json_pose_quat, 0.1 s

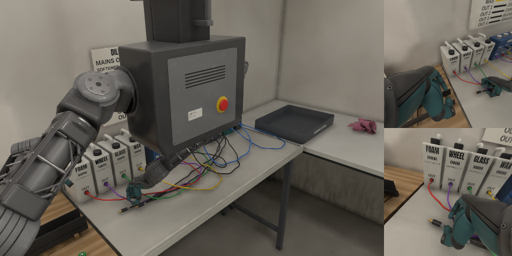R 324 49 29, 6 38 -92, 99 -15 0, 10, tips 17 29 106, 17 65 108, 6 43 74, -10 40 66. L 301 274 249, -20 -41 -89, -98 8 18, 11, tips 17 -29 106, 17 -66 108, 7 -43 74, -10 -40 66. Base. Camera -588 515 789, 68 -62 -39, -69 -73 -3
{"right": {"position": [0.324, 0.049, 0.029], "rotation": [0.127, -0.744, -0.639, -0.148], "gripper": 0.010, "thumb": [0.017, 0.029, 0.106], "index": [0.017, 0.065, 0.108], "middle": [0.006, 0.043, 0.074], "ring": [-0.010, 0.040, 0.066]}, "left": {"position": [0.301, 0.274, 0.249], "rotation": [0.218, 0.675, -0.701, 0.080], "gripper": 0.011, "thumb": [0.017, -0.029, 0.106], "index": [0.017, -0.066, 0.108], "middle": [0.007, -0.043, 0.074], "ring": [-0.010, -0.040, 0.066]}, "base": [0.000, 0.000, 0.000]}

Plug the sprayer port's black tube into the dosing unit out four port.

{"right": {"position": [0.322, 0.052, 0.027], "rotation": [0.130, -0.735, -0.650, -0.146]}, "left": {"thumb": [0.016, -0.029, 0.106], "index": [0.017, -0.065, 0.108], "middle": [0.007, -0.044, 0.073], "ring": [-0.010, -0.040, 0.065]}}
